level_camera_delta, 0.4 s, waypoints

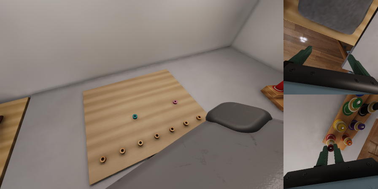R 662 283 352, 0 100 0, 71 0 -70, 18. L -545 239 -147, 0 100 0, 87 0 50, 110. Base. Head -30 50. Camera 420, 0 77 64, 100 0 0

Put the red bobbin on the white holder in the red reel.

R500511500500500500482 L500500500 B500500500 E500500
